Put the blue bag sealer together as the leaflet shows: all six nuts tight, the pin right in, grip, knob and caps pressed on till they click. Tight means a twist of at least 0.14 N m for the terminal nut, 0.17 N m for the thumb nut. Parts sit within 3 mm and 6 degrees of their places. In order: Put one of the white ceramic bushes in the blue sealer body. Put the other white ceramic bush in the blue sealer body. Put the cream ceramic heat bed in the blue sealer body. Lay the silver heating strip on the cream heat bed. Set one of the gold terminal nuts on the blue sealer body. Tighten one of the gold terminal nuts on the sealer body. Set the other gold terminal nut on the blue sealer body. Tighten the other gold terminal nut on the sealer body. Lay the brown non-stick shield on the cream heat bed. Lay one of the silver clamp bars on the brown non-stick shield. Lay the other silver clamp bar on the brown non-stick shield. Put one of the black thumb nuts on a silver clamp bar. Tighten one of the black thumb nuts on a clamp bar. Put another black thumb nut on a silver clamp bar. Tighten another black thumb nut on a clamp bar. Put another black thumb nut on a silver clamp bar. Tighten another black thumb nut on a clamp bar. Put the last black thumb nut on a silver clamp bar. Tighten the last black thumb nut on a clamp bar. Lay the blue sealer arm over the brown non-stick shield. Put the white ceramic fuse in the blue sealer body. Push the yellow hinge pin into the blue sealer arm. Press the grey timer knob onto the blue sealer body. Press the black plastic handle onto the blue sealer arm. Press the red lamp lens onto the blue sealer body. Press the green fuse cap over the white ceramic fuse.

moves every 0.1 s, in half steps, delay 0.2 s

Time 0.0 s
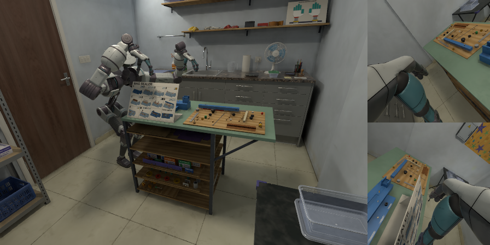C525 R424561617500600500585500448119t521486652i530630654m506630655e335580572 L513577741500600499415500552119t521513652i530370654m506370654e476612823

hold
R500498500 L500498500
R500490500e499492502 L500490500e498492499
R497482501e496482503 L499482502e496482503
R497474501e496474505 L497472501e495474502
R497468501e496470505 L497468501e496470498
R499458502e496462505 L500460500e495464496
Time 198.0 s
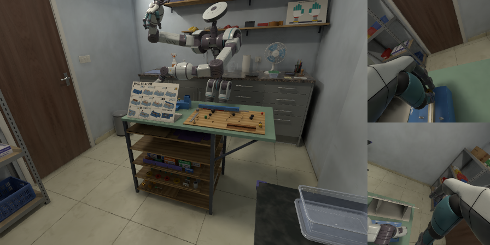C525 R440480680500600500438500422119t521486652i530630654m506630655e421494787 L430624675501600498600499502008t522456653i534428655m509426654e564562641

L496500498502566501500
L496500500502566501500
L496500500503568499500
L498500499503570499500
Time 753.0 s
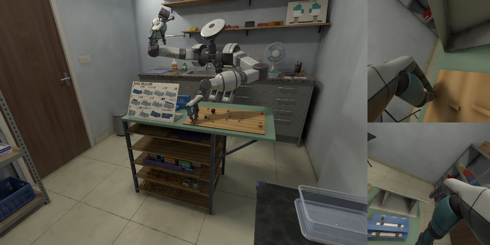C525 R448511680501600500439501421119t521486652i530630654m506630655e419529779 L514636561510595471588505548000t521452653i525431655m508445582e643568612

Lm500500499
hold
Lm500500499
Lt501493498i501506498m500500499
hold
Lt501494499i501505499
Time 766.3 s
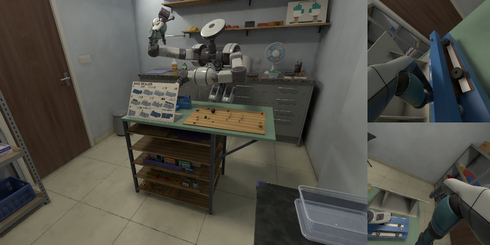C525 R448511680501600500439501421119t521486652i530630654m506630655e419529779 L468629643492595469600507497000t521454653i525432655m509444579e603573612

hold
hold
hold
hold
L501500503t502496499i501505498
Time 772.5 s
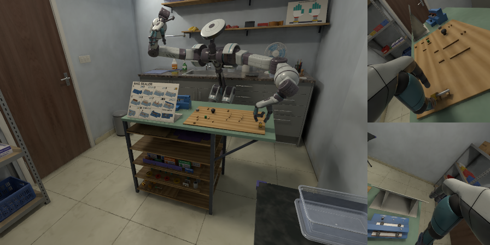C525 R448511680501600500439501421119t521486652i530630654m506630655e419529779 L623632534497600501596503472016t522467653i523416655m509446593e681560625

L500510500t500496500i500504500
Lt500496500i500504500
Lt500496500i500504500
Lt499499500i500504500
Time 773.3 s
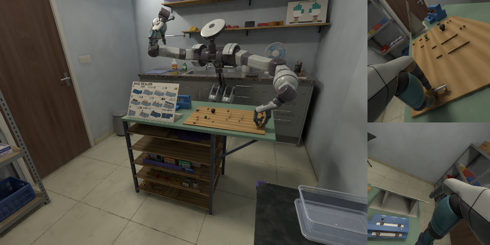C525 R448511680501600500439501421119t521486652i530630654m506630655e419529779 L623638533497600501596503472005t521461653i524425655m509446593e680563624

Lt501485496i502512496
Li502512496m500500496
Lt501486496i502513496m500500496
Lm500500496
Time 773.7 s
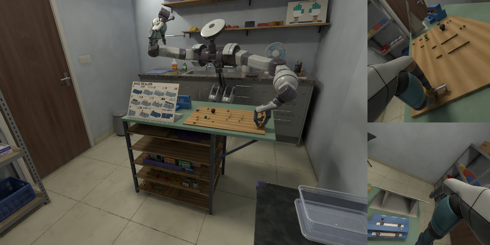C525 R448511680501600500439501421119t521486652i530630654m506630655e419529779 L623638533497600501596503472002t521459653i524426655m509446590e680563625

Lt502486496m500500496
Lm500500496
hold
Lm500500496
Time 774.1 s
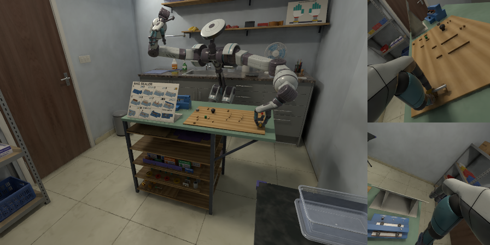C525 R448511680501600500439501421119t521486652i530630654m506630655e419529779 L623638533497600501596503472002t521459653i524426655m509446585e680563624

hold
L499492502
L496472503m500498499
L483458512e513478504
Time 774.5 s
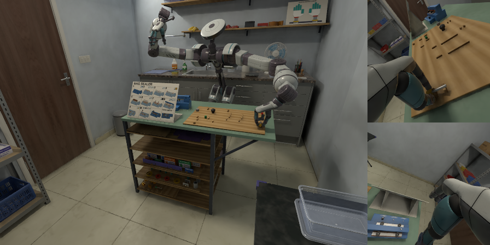C525 R448511680501600500439501421119t521486652i530630654m506630655e419529779 L623638533497600501596503472002t521459653i524426655m509446580e680563624

L457456533
L432464553500498500500
L417474564
L414482567
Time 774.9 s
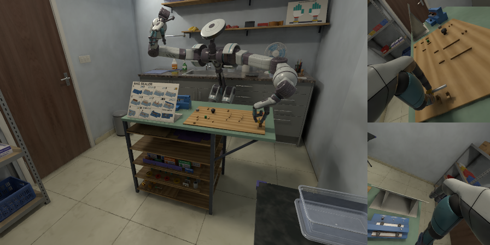C525 R448511680501600500439501421119t521486652i530630654m506630655e419529779 L617630538498600500596502472003t521459653i524426655m509444579e685558627

L412484566e515488510
L411484568501498503500
L411482568
L411484568
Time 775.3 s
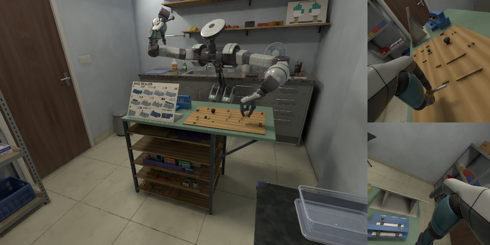C525 R448511680501600500439501421119t521486652i530630654m506630655e419529779 L601626551498600500596502473003t521459653i524426655m509444579e688557629

L411484568
L411484568e488494492
L409484567
L409482567499498502500
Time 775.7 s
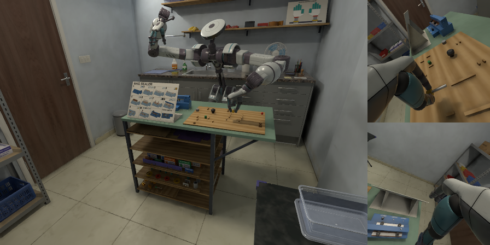C525 R448511680501600500439501421119t521486652i530630654m506630655e419529779 L582623565498600500596502474003t521459653i524426655m509444579e688557629

L413484569
L413482569e469496481
L411484568
L411482568501498503500
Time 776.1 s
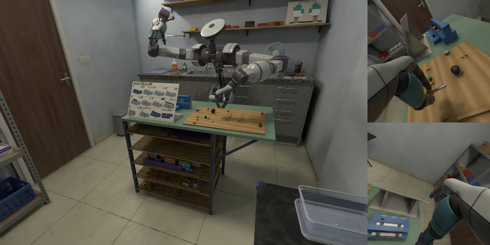C525 R448511680501600500439501421119t521486652i530630654m506630655e419529779 L563619580498600500597502475003t521459653i524426655m509444579e684556626

L411482568
L411482568e452494474
L411484568
L411482568
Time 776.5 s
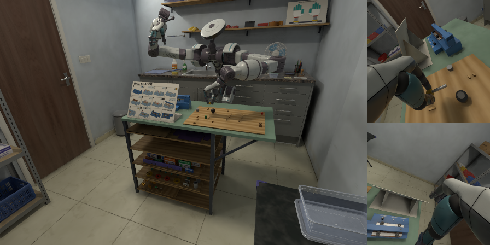C525 R448511680501600500439501421119t521486652i530630654m506630655e419529779 L544615595498600500597502476003t521459653i524426655m509444579e675556621

L411484568
L413484569500498500500e430494475
L413484569e427490475
L411482568e426490477
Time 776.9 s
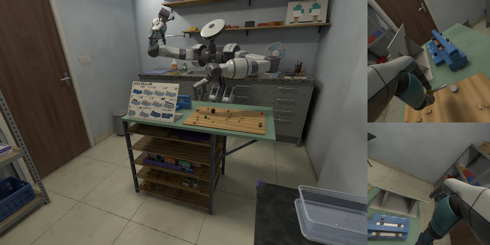C525 R448511680501600500439501421119t521486652i530630654m506630655e419529779 L525612609498600501597503475003t521459653i524426655m509444579e662556615

L411488568501498503500e418496480
L418502562e423500484
L435536551e434514490
L456556534499500502500e453526495
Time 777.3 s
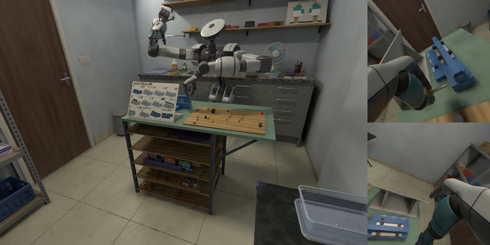C525 R448511680501600500439501421119t521486652i530630654m506630655e419529779 L506609624498600501597502477003t521459653i524426655m509444579e645554611

L479556516e479526498
L496540505
L502518501
hold
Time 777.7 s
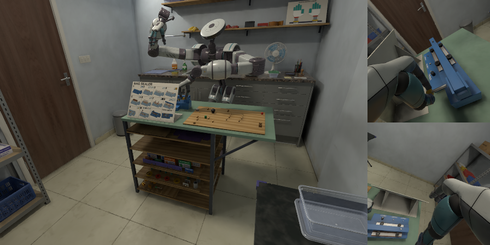C525 R448511680501600500439501421119t521486652i530630654m506630655e419529779 L496618632498600501597502477003t521459653i524426655m509444579e634557609

hold
hold
hold
L503500499500498500500
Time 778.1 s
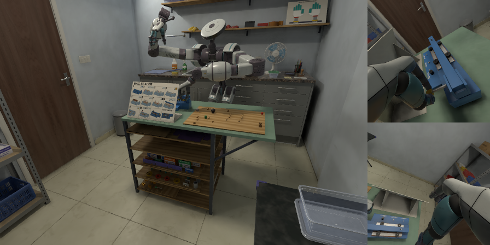C525 R448511680501600500439501421119t521486652i530630654m506630655e419529779 L496620632497600501597503477003t521459653i524426655m509444579e634558609

L502498501497496501500
hold
hold
L501500503
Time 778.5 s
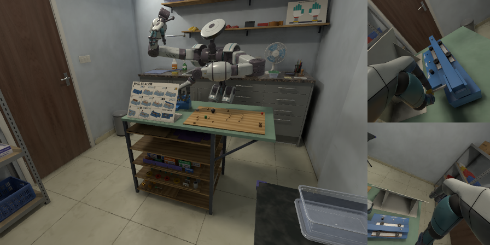C525 R448511680501600500439501421119t521486652i530630654m506630655e419529779 L496620632497600500598503479003t521459653i524426655m509444579e635558609

hold
L503500504
L502500505
L502500505
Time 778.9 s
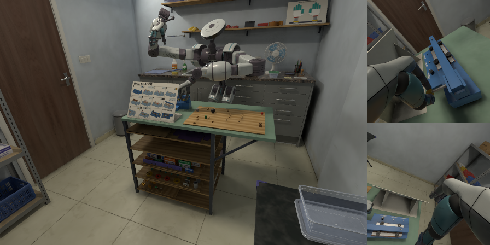C525 R448511680501600500439501421119t521486652i530630654m506630655e419529779 L496620632497600499598503479003t521459653i524426655m509444579e635558609

L502500505
L502500505
L500500504
L500500504
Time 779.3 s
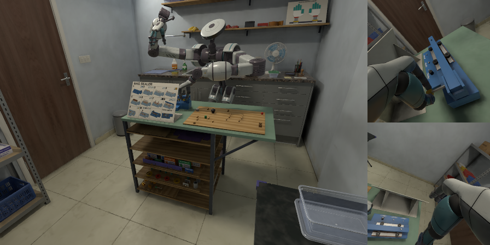C525 R448511680501600500439501421119t521486652i530630654m506630655e419529779 L497620633497600499598503479003t522459653i524426655m509444579e635558609

L501500507
L503500508
L505500509t503485496
L505500509
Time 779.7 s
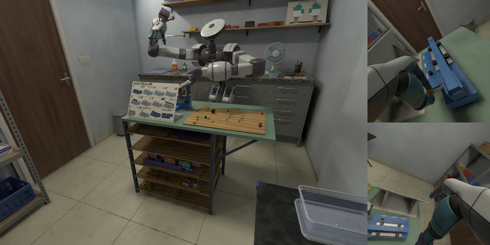C525 R448511680501600500439501421119t521486652i530630654m506630655e419529779 L497620635497600499598503479003t521459653i524426655m509444579e635558609

L502500510
L502500510
L502500510
L503498508
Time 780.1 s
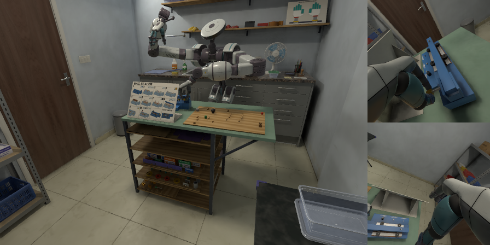C525 R448511680501600500439501421119t521486652i530630654m506630655e419529779 L498620637497600499598503479003t522458653i524426655m509444579e636559609

L503498508
L503500508
L502500510
L502500510
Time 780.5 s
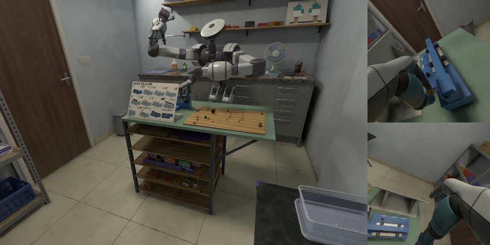C525 R448511680501600500439501421119t521486652i530630654m506630655e419529779 L498620638497600499598503479003t522458653i524426655m509444579e636559609

L503500508
L503500508
hold
L502500505
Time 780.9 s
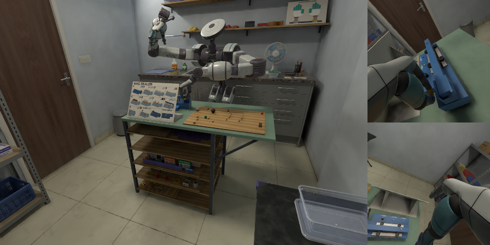C525 R448511680501600500439501421119t521486652i530630654m506630655e419529779 L499620640497600499598503479003t522458653i524426655m509444579e636559609

L502500505
L501500507e498490499
L501500507e498490499
L503500508e500498500
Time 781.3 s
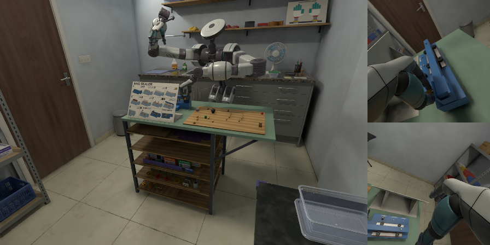C525 R448511680501600500439501421119t521486652i530630654m506630655e419529779 L499620641497600499598503479003t522458653i524426655m509444579e637559609

L500500500
hold
hold
hold
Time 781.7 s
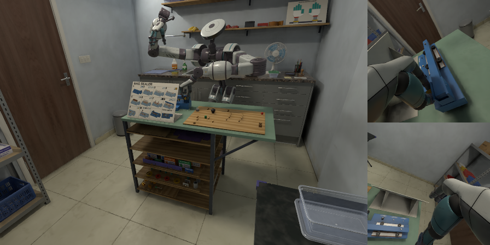C525 R448511680501600500439501421119t521486652i530630654m506630655e419529779 L500620642497600499598503479003t522458653i524426655m509444579e637558609

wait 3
L500500500503500499500t501486496
L499500502
L501500503
L502500505
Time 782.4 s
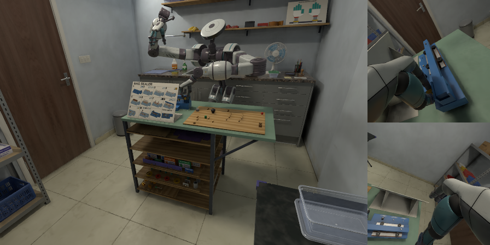C525 R448511680501600500439501421119t521486652i530630654m506630655e419529779 L500620642497600500598503479003t522458653i524426655m509444579e637558609

L501500507
L501500507
L501500507
L500500500
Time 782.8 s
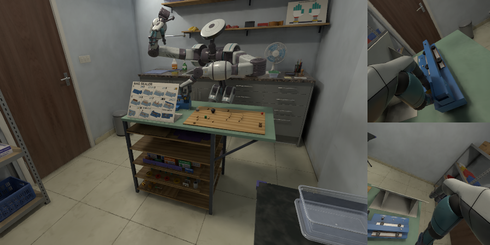C525 R448511680501600500439501421119t521486652i530630654m506630655e419529779 L500620643497600500598503479003t521458653i524426655m509444579e637558609

hold
hold
hold
hold
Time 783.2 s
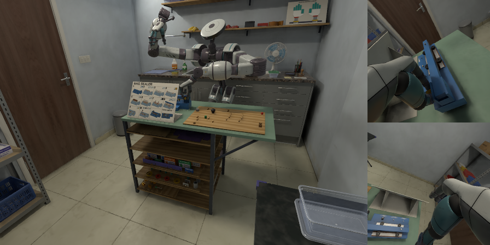C525 R448511680501600500439501421119t521486652i530630654m506630655e419529779 L500620643497600500598503479003t521458653i524426655m509444579e637558609

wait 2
L501500503497500501500
L501500507
L503500508
hold
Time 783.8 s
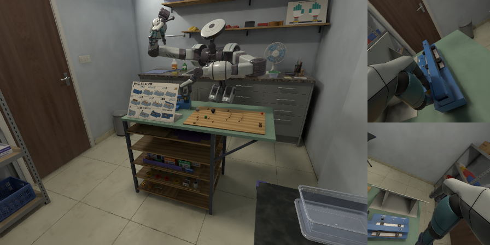C525 R448511680501600500439501421119t521486652i530630654m506630655e419529779 L500620643497600500598503479003t520458653i524426655m509444579e637558609

L500500500
hold
hold
hold
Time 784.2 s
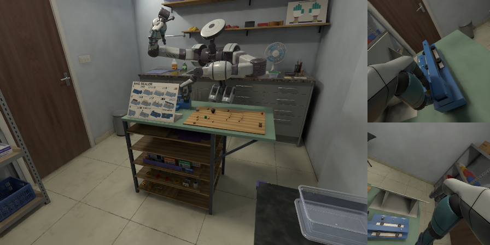C525 R448511679501600500439501421119t521486652i530630654m506630655e419529779 L500620643497600500598503479003t520458653i524426655m509444579e637558609

hold
Lt501492498i501508498
Lt500499500i500501500
Lt500501500i500499500
hold
Lt501501500i500499500
Lt501501500
Lt501504500i499496500
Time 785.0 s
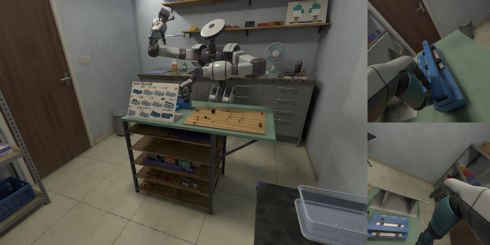C525 R448511680501600500439501421119t521486652i530630654m506630655e419529779 L500620643497600499598503479005t519460653i524424655m509444579e637558609

Lt502508500i499494500m500499504
Lt503508500m500502508
Lt504507500m500504507
Lt504504500m500501507
Lt504502500m499499506
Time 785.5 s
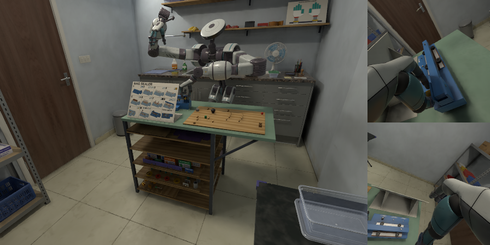C525 R448511680501600500439501421119t521486652i530630654m506630655e419529779 L500620643497600499598503479014t519466653i523419655m509444583e637558609

L498500499t504501500
L497500492t504500500m500500503
L496498485t503499500
L496498480t502498500m500500501
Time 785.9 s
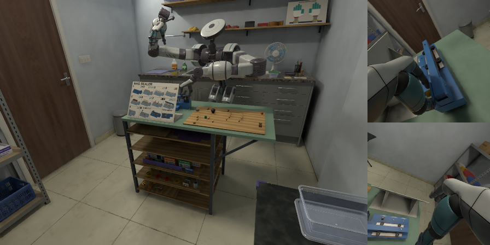C525 R448511680501600500439501421119t521486652i530630654m506630655e419529779 L500620643497600499598503479017t521469653i523418655m508446591e637558609

L494500479t498497500
L494502481
L494500486
hold
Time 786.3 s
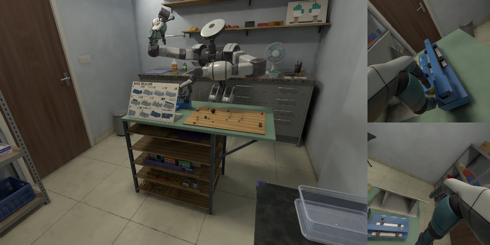C525 R448511680501600500439501421119t521486652i530630654m506630655e419529779 L499620640497600499598503479015t524468653i523418655m509446593e636558609

hold
hold
Lt499499501i500504500
Lt500496500i501506500
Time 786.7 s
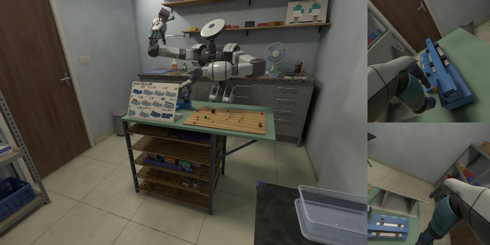C525 R448511680501600500439501421119t521486652i530630654m506630655e419529779 L498620638497600499598503479014t522466653i523418655m508446593e636559609

Li501507500
Lt500495500i501507500
Lt500496500i501506500
Lt500496500i501506500
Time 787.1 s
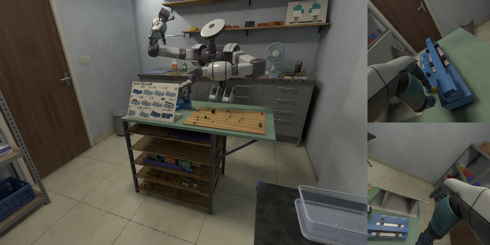C525 R448511680501600500439501421119t521486652i530630654m506630655e419529779 L498620638497600499598503479007t522463653i524424655m508446593e636559609

Lt500495500i501506500
Lt499495500i500506500
Lt499495500
Lt499495500
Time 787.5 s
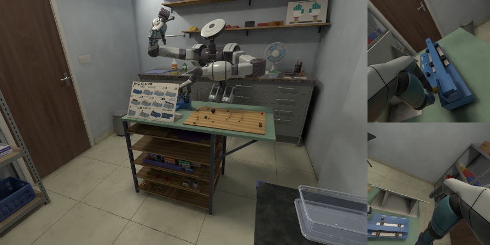C525 R448511680501600500439501421119t521486652i530630654m506630655e419529779 L498620638497600499598503479000t522457653i525432656m508446593e636559609

Lt500495500
Lt500495500i500501500
Lt501494498i501507498m500500499
Lt502484494i503517494m500500497
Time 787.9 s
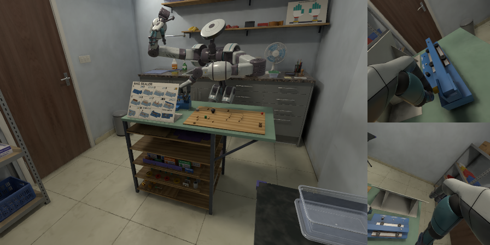C525 R448511680501600500439501421119t521486652i530630654m506630655e419529779 L498620638497600499598503479000t521452654i525434655m508446593e636559609

Lt501494498i501506498m500501496
Lm500500496
Lt501497499i501503499m500500496
L502500501i501503499m500500496
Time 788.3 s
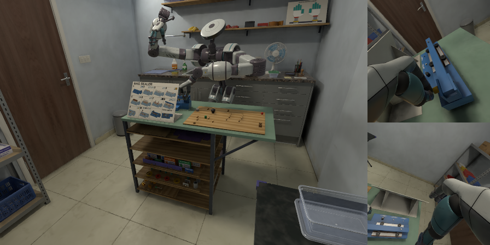C525 R448511680501600500439501421119t521486652i530630654m506630655e419529779 L498620638497600499598503479000t521451653i525435655m508446589e636559609

L503500504m500500497
L502500505t500497499
L502500505i500503499
L502500505
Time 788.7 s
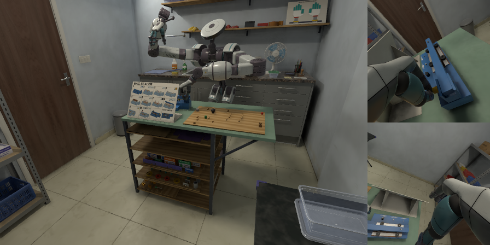C525 R448511680501600500439501421119t521486652i530630654m506630655e419529779 L499620638497600499598503479000t521451653i526435655m508446585e636559609

L502500505m500500501
L502500505
L502500505i501503499
hold
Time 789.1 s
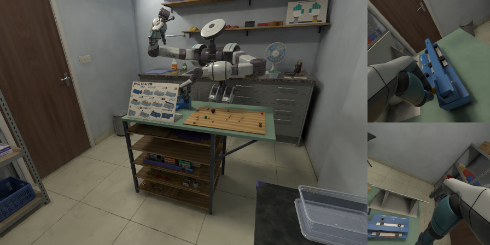C525 R448511680501600500439501421119t521486652i530630654m506630655e419529779 L499620639497600499598503479000t521451653i525435655m508446585e636559609

L502500505t502487495i503514495
L500500500t503476490i504525489m500500499
Lt504470487i505532485m500500497
Li505531485m500500496
Lm500500496
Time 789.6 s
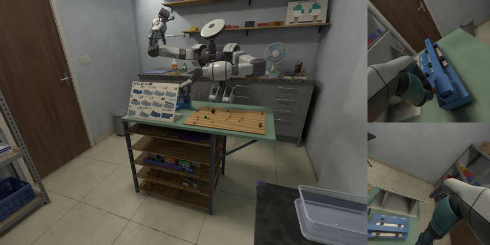C525 R448511679501600500439501421119t521486652i530630654m506630655e419529779 L499620639497600499598503479000t521448652i526435655m508446585e637559609

Li506531485m500499497
Lm500499498
Lm500499498
Lt505476490i505526488m500499497
